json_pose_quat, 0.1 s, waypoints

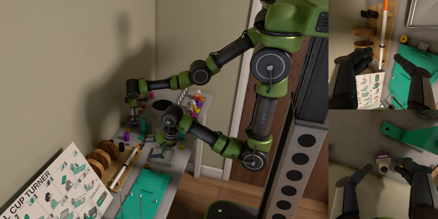R 710 -120 861, -2 2 -100, -47 88 2, 47, tips 0 -33 145, 12 32 147, -12 32 147. L 507 202 929, 71 0 -71, -71 0 -71, 47, tips 0 33 145, 12 -31 147, -12 -31 147. Base. Camera 157 1104 1751, 25 -81 -53, -95 -30 2
{"right": {"position": [0.710, -0.120, 0.861], "rotation": [0.007, 0.241, -0.970, -0.010], "gripper": 0.047, "thumb": [0.000, -0.033, 0.145], "index": [0.012, 0.032, 0.147], "middle": [-0.012, 0.032, 0.147]}, "left": {"position": [0.507, 0.202, 0.929], "rotation": [0.271, -0.653, 0.653, -0.272], "gripper": 0.047, "thumb": [0.000, 0.033, 0.145], "index": [0.012, -0.031, 0.147], "middle": [-0.012, -0.031, 0.147]}, "base": [0.000, 0.000, 0.000]}

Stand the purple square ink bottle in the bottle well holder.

{"right": {"position": [0.709, -0.120, 0.848], "rotation": [0.003, 0.245, -0.969, -0.015], "thumb": [0.000, -0.032, 0.145]}, "left": {"position": [0.506, 0.202, 0.929], "rotation": [0.267, -0.655, 0.654, -0.268], "index": [0.012, -0.032, 0.146], "middle": [-0.012, -0.032, 0.146]}}
